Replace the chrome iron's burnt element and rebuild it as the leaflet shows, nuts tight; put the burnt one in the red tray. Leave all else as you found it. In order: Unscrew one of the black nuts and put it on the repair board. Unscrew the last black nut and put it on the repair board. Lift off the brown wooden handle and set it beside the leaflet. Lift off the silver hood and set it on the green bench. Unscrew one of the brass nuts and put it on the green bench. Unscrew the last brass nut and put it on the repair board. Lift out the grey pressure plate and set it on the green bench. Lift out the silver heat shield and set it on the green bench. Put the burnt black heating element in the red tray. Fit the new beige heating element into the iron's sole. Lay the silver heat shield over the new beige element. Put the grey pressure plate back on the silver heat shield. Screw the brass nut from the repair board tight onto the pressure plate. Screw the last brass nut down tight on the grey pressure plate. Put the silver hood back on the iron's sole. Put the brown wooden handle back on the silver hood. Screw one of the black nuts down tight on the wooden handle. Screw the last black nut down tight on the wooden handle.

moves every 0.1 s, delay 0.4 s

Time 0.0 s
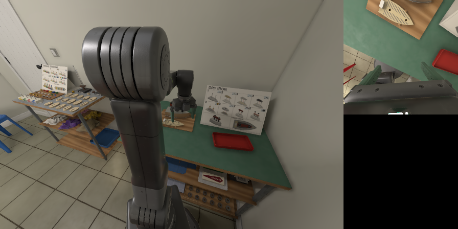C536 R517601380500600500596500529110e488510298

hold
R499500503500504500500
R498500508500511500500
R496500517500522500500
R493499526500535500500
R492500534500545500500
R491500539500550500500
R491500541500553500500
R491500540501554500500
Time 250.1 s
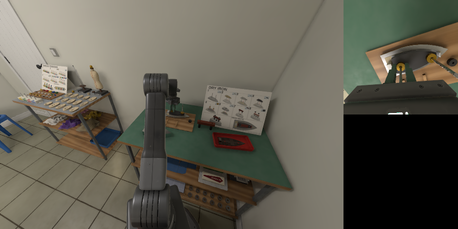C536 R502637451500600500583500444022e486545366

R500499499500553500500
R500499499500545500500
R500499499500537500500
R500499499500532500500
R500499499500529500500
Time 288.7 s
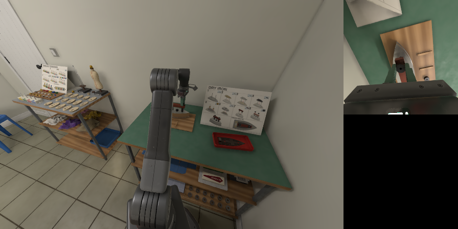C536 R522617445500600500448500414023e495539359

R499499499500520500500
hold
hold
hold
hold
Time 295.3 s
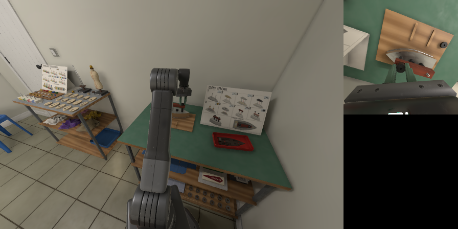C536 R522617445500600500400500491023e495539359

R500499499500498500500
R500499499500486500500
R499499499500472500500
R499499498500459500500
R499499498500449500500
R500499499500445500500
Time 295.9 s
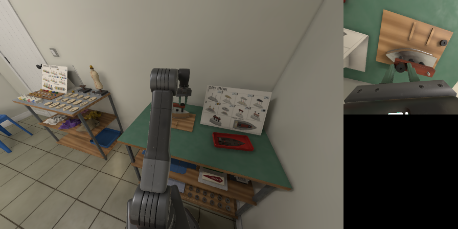C536 R522617445500600500401500489034e495539359

R500499499500445500500
R500499499500445500500
R499498499500445500500
R499499499500445500500
R499499499500445500500
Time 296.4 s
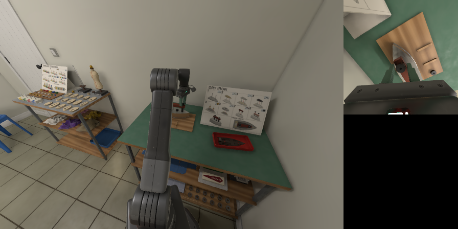C536 R522617445500600500445500417034e495539359

R499499499500445500500
R499499499500445500500
R500499498500445500500
R500499498500445500500
R499499499500445500500
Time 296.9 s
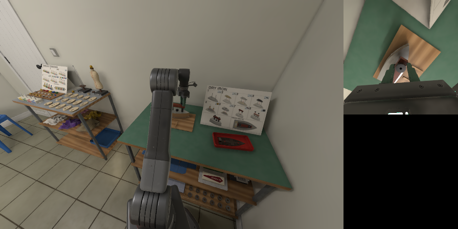C536 R522617445500600500545500411034e495539359

R499499499500445500500
R499499499500444500500
R500499499500444500500
R500499499500445500500
R499499499500445500500
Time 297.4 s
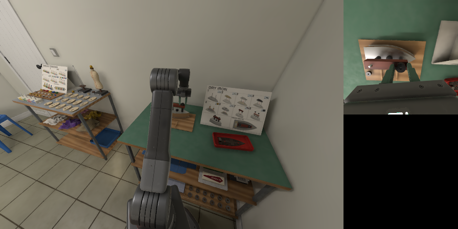C536 R522617445500600500600500494034e495539359

R499499499500445500500
R499499499500447500500
R500499498500454500500
R500499498500464500466
R499498499501480500500
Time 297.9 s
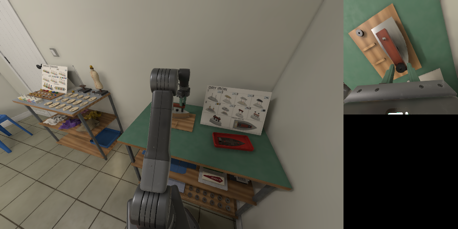C536 R522617445500600500554500584034e495539359

hold
R499499499
hold
hold
hold
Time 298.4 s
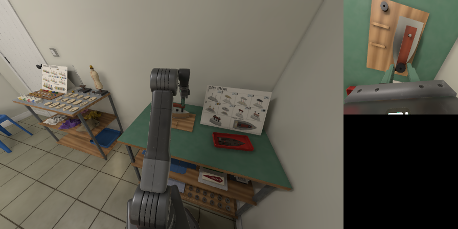C536 R522617445500600500493500600034e495539359

hold
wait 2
R500499499500514500500
R500499499500530500500
R500499499500543500500
R500499499500552500500
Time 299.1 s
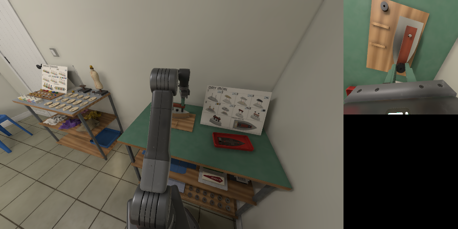C536 R522617445500600500493500600023e495539359

R500499499500556500500
R500499499500557500500
R499499498500557500500
R499499498500556500500
R499499498500556500500
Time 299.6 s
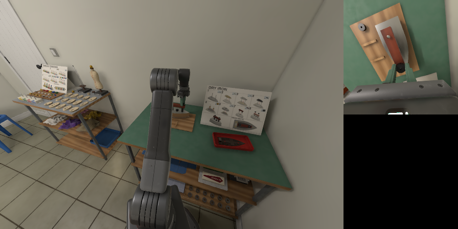C536 R522617445500600500560500580023e495539359

R499499498500557500500
R499499498500557500500
R499499498500556500500
R499499498500556500500
R499499499500557500500
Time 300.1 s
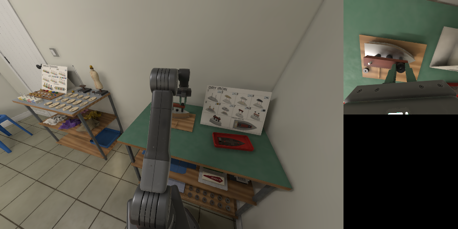C536 R522617445500600500599500484023e495538358

R499499499500557500500
R499499499500556500500
R499499499500556500500
R499499499500555500500
R499499499500547500500
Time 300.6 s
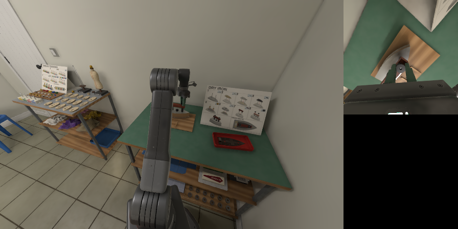C536 R522617445500600500533500406023e495539359

R499499499500538500500
R499499499500533500500
R499499499500529500500
R499499499500523500500
R499499499500518500500
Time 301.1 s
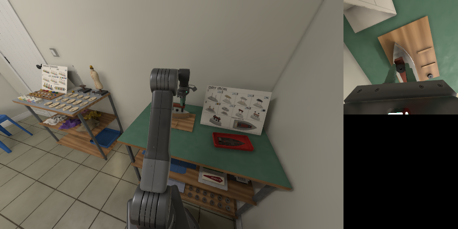C536 R522617445500600500441500419023e495539359

R499499499500511500500
hold
hold
R499499499501502500516
hold
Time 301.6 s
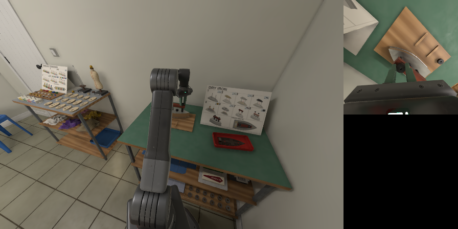C536 R522617445500600500413500451023e495539359

R499499499500501500500
hold
hold
hold
hold
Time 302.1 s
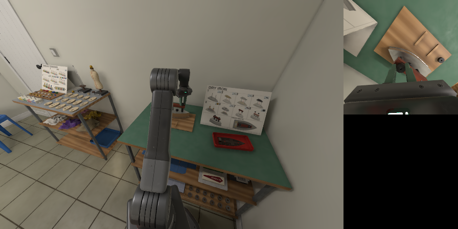C536 R522617445500600500412500452032e495539359

hold
R499492499500498500500
R496486498500493500500
R490482496500479500500
R483481494500464500500
R479484493500455500500
R478489492500451500500
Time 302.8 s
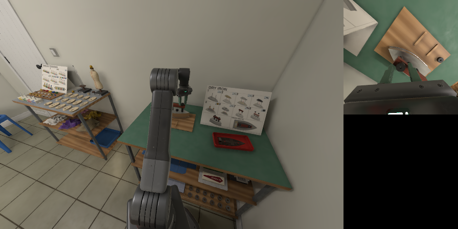C536 R522615445500600500413500451039e495539359

R477494492500449500500
R477496492500448500500
R477498492500448500500
R477499493500449500500
R477500493500449501500
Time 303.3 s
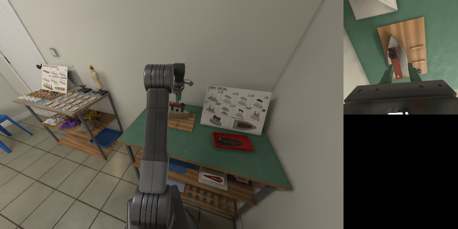C536 R512608442500600500471500404039e491534354

R477502492500448501500
R477503492500448500500
R477504492500449500503
R477507492500449500500
R477510493500448500500
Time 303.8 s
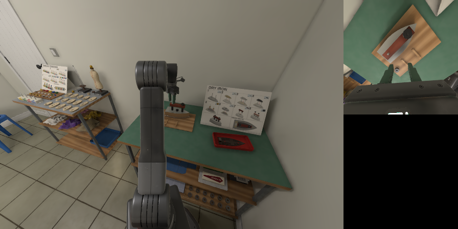C536 R500608439500600500564500423039e486530349

R477514493500448500500
R478520492500449500500
R478529492500450500500
R479538493500453500500
R485543495500465500500
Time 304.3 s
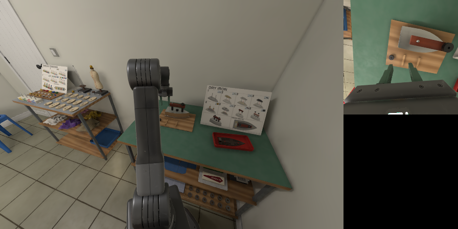C536 R487612435500600500599500511042e480528346

R491541497500479500500
R496530498500490500500
R499519498
R500508499
R500502499501500501500
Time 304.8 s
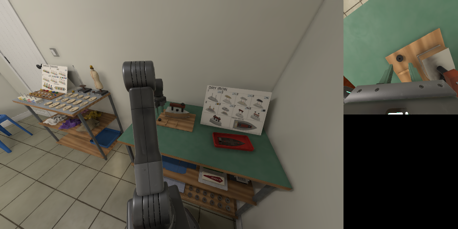C536 R478632432500600500561500579042e475530349

hold
hold
R500502499
R500506499
R500510499
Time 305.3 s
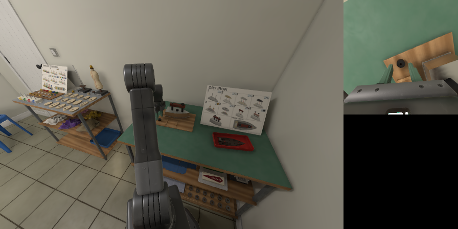C536 R477639431500600500557500582042e474533352

R499511499
R499510499
R500508499
hold
hold
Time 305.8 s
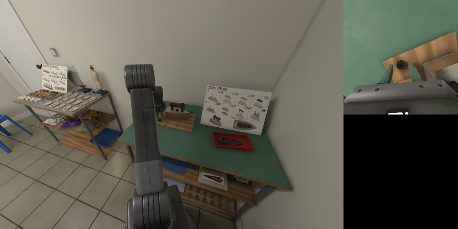C536 R477643431500600500557500582042e474534353

R500499499500500500460
R500499499500500500460
R500500499500500500460
R500499499500500500460
hold
hold
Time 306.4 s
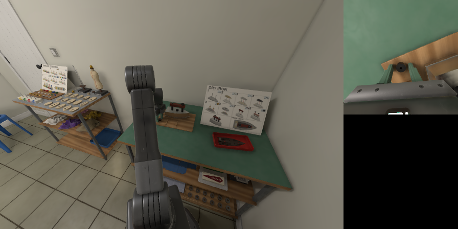C536 R477646431500600500557500582042e474535354

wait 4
R500493500
R500483500
R500468499500499500500
R502455500500496500500
R506446504500486500500
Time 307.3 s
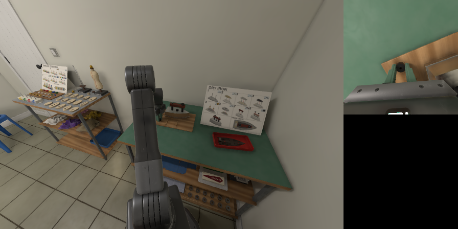C536 R477645431500600500557500582023e474535354

R512444508500474500500
R518452513500461500500
R522462516500452500500
R523473517500448499500
R524481517500446499500
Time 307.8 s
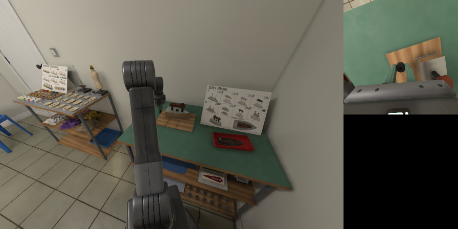C536 R479623433500600500543500590023e476530348

R524487518500446500500
R524491518500447500500
R522494516501448500500
R521496515501452500500
R516498511500464500500
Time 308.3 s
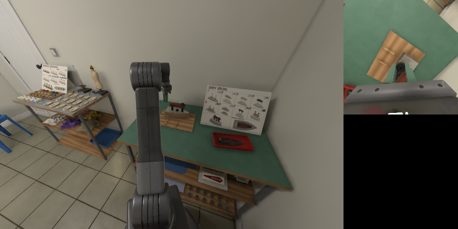C536 R491607442500600500453501588023e480531351

R510499507500477500500
R504499502500489500500
hold
hold
R499505499501500500500
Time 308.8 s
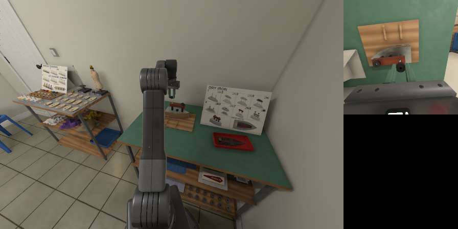C536 R501605451500600500403500525023e485539359

R499511499
R499516499
R500519499
R500517499
R500512498
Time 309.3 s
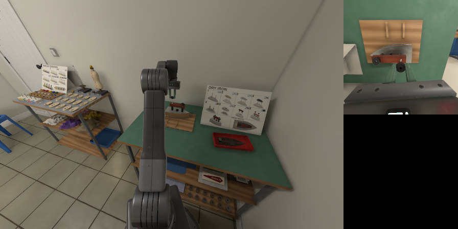C536 R502606451500600500402500519023e486539360

R499509499
R499507499
hold
hold
R499500499500513500500
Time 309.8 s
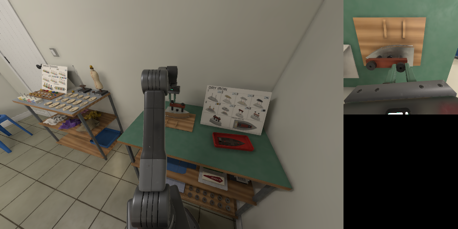C536 R502615451500600500402500519023e486540361

R499500499500529500500
R500500499500542500500
R500500499500550500500
R499500498500554500500
R499500499500555500500
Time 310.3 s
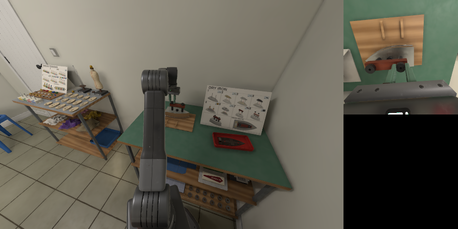C536 R502616451500600500405500533023e486541361

R499500499500556500500
R499500499500556500500
R499500499500555500500
R499500499500555500500
R499500499500555500500
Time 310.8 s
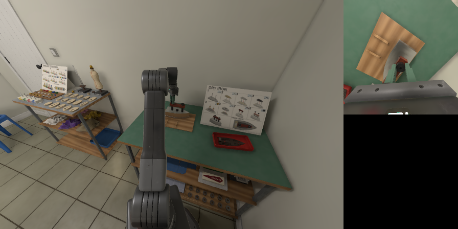C536 R502616451500600500472500596023e486541361

R499500499500555500500
R499500499500555500500
R499500499500556500500
R499500499500556500500
R499500499500555500500
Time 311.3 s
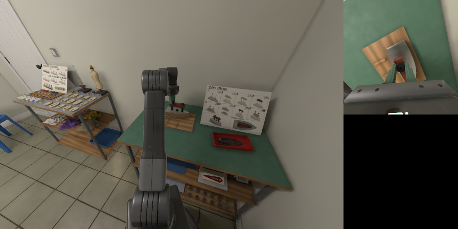C536 R502617451500600500569500573023e486541361

R499500499500555500500
R499500499500555500500
R499500499500555500500
R499500499500555500500
R500500499500555500500
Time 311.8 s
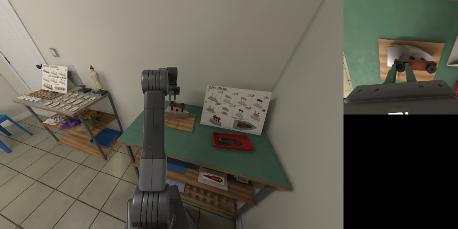C536 R502617451500600500597500477023e486541361

R500500499500556500500
R500500499500556500500
R500500499500555500500
R500500499500555500500
R500500499500555500500
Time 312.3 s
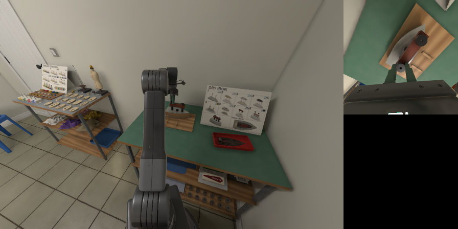C536 R502617451500600500530500405023e486541361

R500500499500555500500
R500500499500554500500
R500500499500546500500
R500500499500536500511
R500500499500521500500
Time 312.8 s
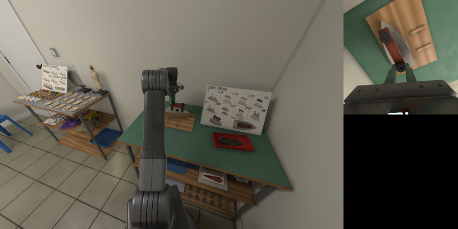C536 R502617451500600500433500426023e486541361

hold
hold
hold
R499499498
R499499498500498500500
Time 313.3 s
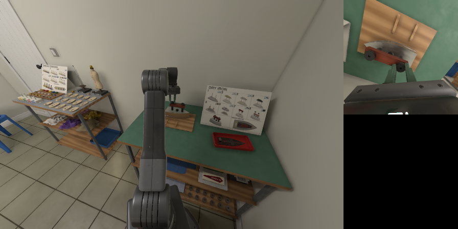C536 R502617451500600500402500480023e486541361

R499499499500486500500
R500499499500472500500
R500499499500459500500
R500498499500449500500
R499499499500445500500
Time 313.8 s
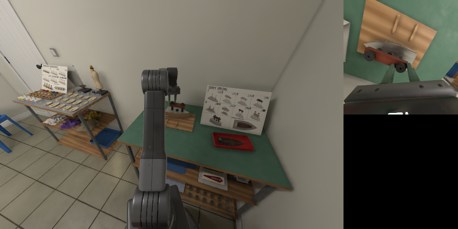C536 R502617451500600500403500477034e486541361

R499499499500445500500
R500499499500445500500
R500499499500445500500
R500499499500445500500
R499499498500445500500
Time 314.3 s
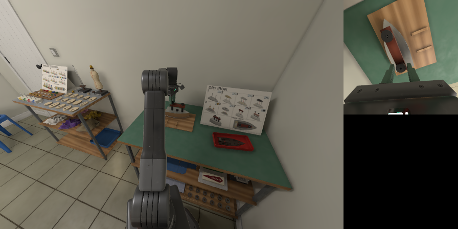C536 R502617451500600500456500410034e486541361

R499499498500445500500
R500499499500445500500
R500499499500445500500
R500499499500445500500
R499499499500445500500
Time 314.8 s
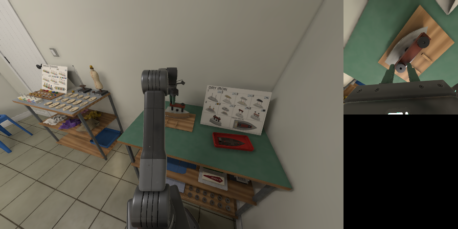C536 R502617451500600500555500417034e486541361

R499499499500445500500
R499499499500445500500
R500499499500444500500
R500499499500444500500
R500499499500445500500
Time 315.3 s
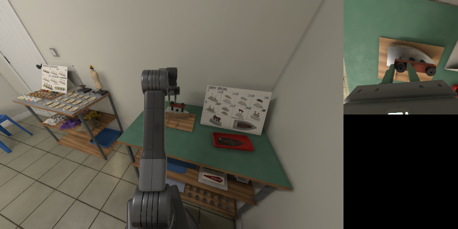C536 R502617451500600500600500507034e486541361

R500499499500445500500
R500499499500447500500
R499499499500454500500
R499499498500465500466
R499499498500480500500
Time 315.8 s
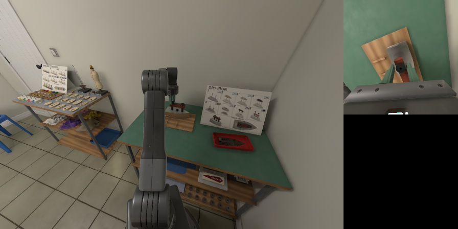C536 R502617451500600500543500590034e486541361

R500499499
hold
hold
hold
hold
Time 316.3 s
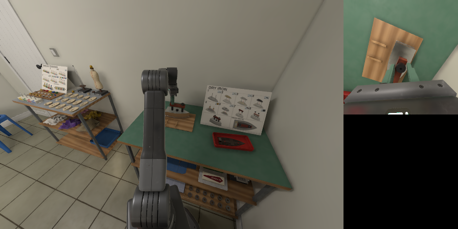C536 R502617451500600500480500598024e486541361

hold
R500499499501514500500
R500499499501530500500
R500499499500542500500
R500499499500550500500
R500499499500554499500
R500499499500555499500
R500499498500556500500
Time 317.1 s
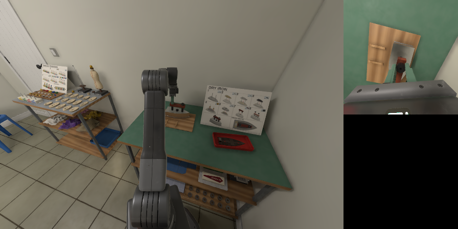C536 R502617451500600500503500600023e486541361

R500499498500556500500
R500499498500555500500
R500499498500555500500
R499499498500555500500
R499499498500555500500
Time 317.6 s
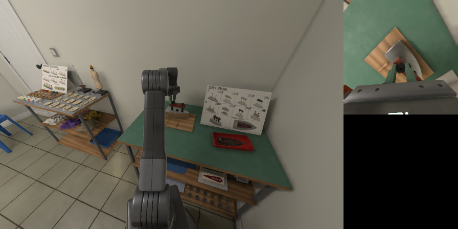C536 R502617451500600500586500551023e486541361

R499499498499555500500
R499499498499555500500
R499499498500555500500
R499499498500555500500
R499499499499556500500
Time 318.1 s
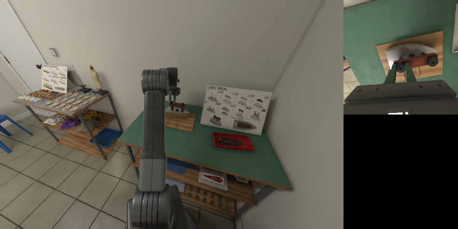C536 R502617451500600500587500451023e486541361

R499499499500556500500
R499499499500555500500
R499499499500555500500
R499499499500555500500
R499499499500554500500
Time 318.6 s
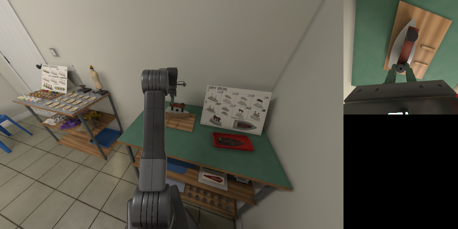C536 R502617451500600500500500400023e486541361

R499499499500546500500
R499499499500535500511
R499499499500520500500
hold
hold
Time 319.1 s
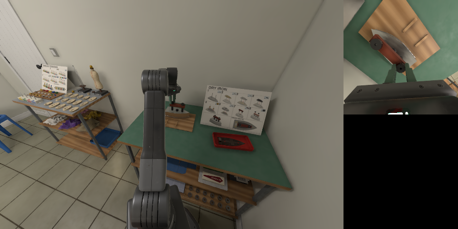C536 R502617451500600500414500450023e486541361

R500499499500497500500
R500499499500486500500
R500499499500472500500
R500499499500458500500
R500499499500449500500
